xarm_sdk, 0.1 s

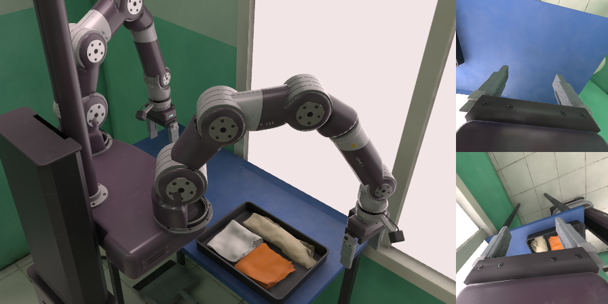R 379 -475 170, -1 0 -100, -99 16 1, 93. L 344 228 188, 0 -3 -100, -1 100 -3, 93. Base. Camera -444 -794 1041, 60 56 -58, 69 -72 1
right.set_servo_cartesian([378.8, -475.4, 169.9, 179.7, -0.2, -99.4])
right.set_gripper_position(837)
left.set_servo_cartesian([344.4, 228.0, 187.6, -178.4, 0.1, -179.5])
left.set_gripper_position(837)
base.move(0.0, 0.0, 0.0)

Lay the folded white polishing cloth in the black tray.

right.set_servo_cartesian([378.8, -475.4, 169.8, 179.7, -0.3, -99.4])
left.set_servo_cartesian([346.3, 240.6, 190.8, -179.7, 0.3, -179.2])
base.move(0.0, -0.2, 0.0)
